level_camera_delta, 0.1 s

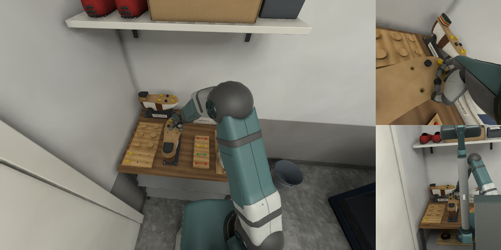R -61 687 556, 0 100 0, -40 0 92, 11, tips 13 29 107, 24 65 108, 7 45 69. Base. Head 5 50. Camera 813, 0 77 64, 100 0 0

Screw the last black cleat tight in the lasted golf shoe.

R500500500500500500495t493504500i505494500m500500500 B500500500 E500500
